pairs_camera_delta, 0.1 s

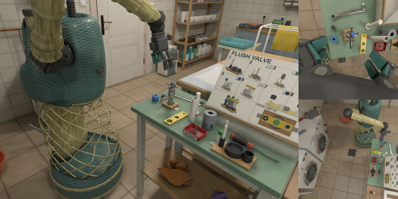R 71 -175 1028, 18 85 49, 40 39 -83, 112. Camera 587, 3 -87 -48

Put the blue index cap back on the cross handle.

position x=-17 y=-16 z=-11 rotation rx=+0.2 ry=+1.4 rz=-2.5
